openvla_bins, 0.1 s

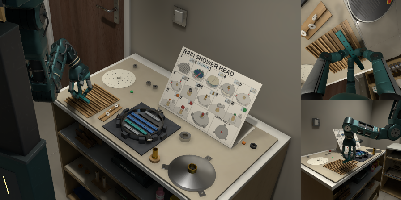R -319 -29 1783, -3 79 61, -97 -17 17, 16, tips 0 -15 152, 16 9 153, -13 8 152. Base. Camera 1171, 3 -79 -61

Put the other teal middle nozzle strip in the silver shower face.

145 129 123 128 128 128 2 128 128 128 128 128 128 128 128 128 128 128 128
